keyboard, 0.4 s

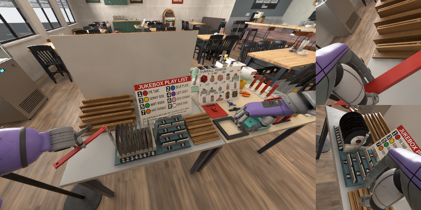R 335 337 240, -1 100 0, -90 -1 44, 14, tips 16 32 125, 21 61 126, 4 61 126, -13 62 122. L -395 517 267, 3 100 4, 81 0 -59, 21, tips 15 -27 124, 21 -63 125, 4 -63 125, -12 -62 121. Base. Head 6 42. Camera 640, 0 67 74, 100 0 0

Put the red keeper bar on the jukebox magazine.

L> d11 r101 w3 e2 x15
